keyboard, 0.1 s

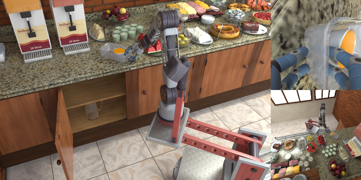R -57 962 1664, -62 71 32, -63 -70 33, 25, tips 18 -20 147, 18 21 147, -18 20 147, -18 -20 147. Base. Camera 1883, 0 62 79, 100 1 0

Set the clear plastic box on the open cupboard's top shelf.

> x8 thumb 0 3 0 index 0 -2 0 middle 0 -2 0 ring 0 2 0
